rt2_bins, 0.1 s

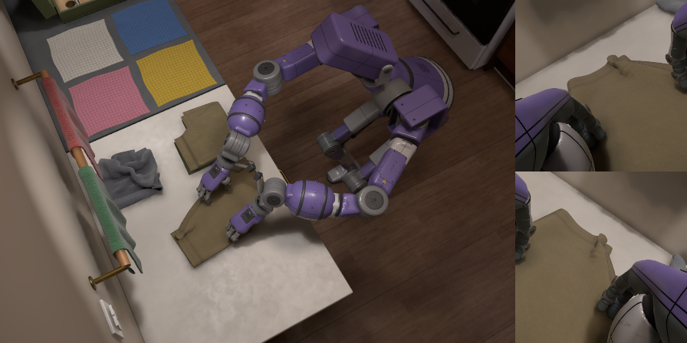R 731 41 825, 0 9 -100, 99 11 1, 55, tips 15 12 124, 21 82 125, 4 82 125, -12 82 122. L 715 179 825, 2 -8 -100, -99 -11 -1, 55, tips 15 -12 125, 21 -82 125, 4 -82 125, -12 -83 122. Base. Camera 937 712 2415, -21 -39 -90, -88 48 0

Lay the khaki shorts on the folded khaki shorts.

0 128 128 127 128 128 128 109 128 128 128 128 128 128 128 128 128 128 128 128 128 128 127 128 128 128 108 128 128 128 128 128 128 128 128 128 128 128 128 128 128 128
